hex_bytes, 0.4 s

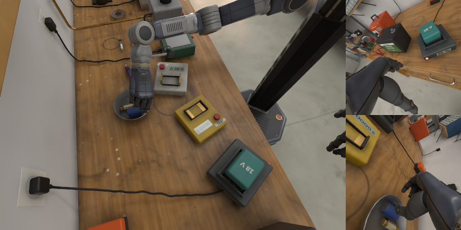R -119 546 320, -31 93 -19, 30 -9 -95, 21, tips 15 22 124, 16 72 125, 6 44 74, -10 40 66, -21 40 59. L 452 455 178, 0 100 0, 49 0 87, 96, tips 15 12 123, 21 -106 124, 4 -106 125, -13 -107 122, -28 -104 102. Camera 627, -1 89 45, 100 1 0

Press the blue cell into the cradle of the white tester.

77D6FF8C881F828863C61800800800800800800800800800800800800800800800800800800800800800000800800800800800800800800800800800800800800800
